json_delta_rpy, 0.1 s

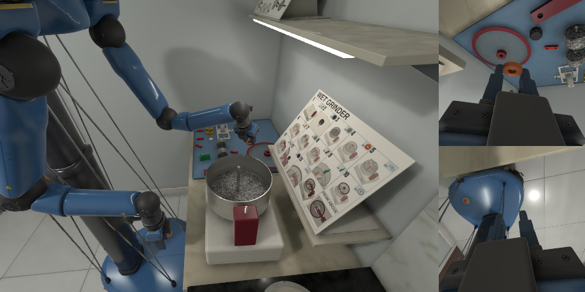R 205 -217 38, -1 0 -100, 0 -100 0, 26. L 596 146 211, 30 37 -88, -78 62 0, 29. Base. Camera 409 -620 758, 4 80 -59, 100 -8 -4

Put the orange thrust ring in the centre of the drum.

{"left": {"position": {"x": -3.6, "y": -20.6, "z": 12.9}, "rotation": {"roll": -0.2, "pitch": 0.0, "yaw": -2.2}, "grip": 0.00}}
